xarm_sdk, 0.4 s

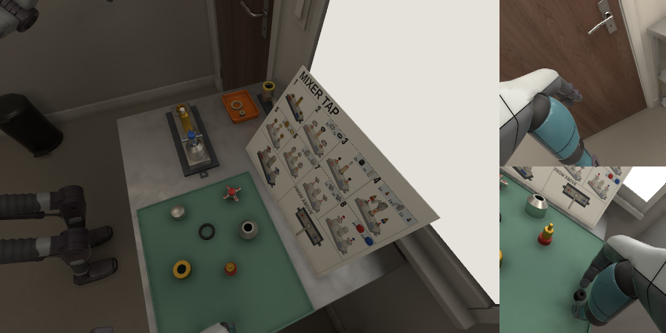R 612 -638 31, 3 0 -100, 100 -4 3, 14, tips 21 34 153, 23 83 155, 9 54 93. L 706 475 205, 0 0 -100, -100 0 0, 119, tips 22 14 152, 30 -130 154, 6 -130 154. Base. Camera 691 -611 618, 23 47 -85, 91 -41 2
right.set_servo_cartesian([612.2, -637.9, 30.9, 178.4, -0.1, 87.7])
right.set_gripper_position(100)
right.move_thumb(21.3, 33.7, 153.5)
right.move_index(22.8, 82.5, 155.1)
right.move_middle(8.9, 53.8, 92.9)
left.set_servo_cartesian([705.6, 475.4, 204.9, 179.9, 0.0, -90.0])
left.set_gripper_position(850)
left.move_thumb(21.5, 13.7, 151.9)
left.move_index(29.9, -129.7, 153.6)
left.move_middle(5.8, -130.2, 154.5)
base.move(0.0, 0.0, 0.0)

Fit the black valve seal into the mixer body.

right.set_servo_cartesian([612.1, -637.6, 31.3, 178.4, -0.1, 87.7])
right.set_gripper_position(4)
right.move_thumb(21.3, 43.0, 153.5)
right.move_index(24.5, 72.0, 155.1)
right.move_middle(8.9, 53.4, 92.3)
left.set_servo_cartesian([705.5, 475.5, 204.8, 179.9, 0.0, -90.0])
base.move(-0.1, 0.0, 0.0)
